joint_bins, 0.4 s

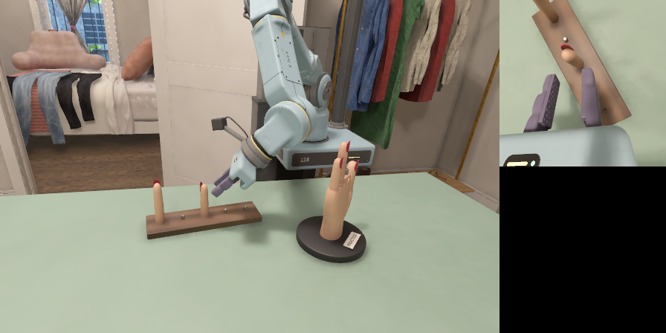R joints 49 49 32 101 117 -79 160, 496 -370 888, -17 -68 -71, -97 23 0, 29. Torso joints 500. Camera 1066 -439 1178, -89 21 -40, 21 98 4

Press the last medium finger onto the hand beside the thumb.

127 130 127 125 128 128 128 101 128
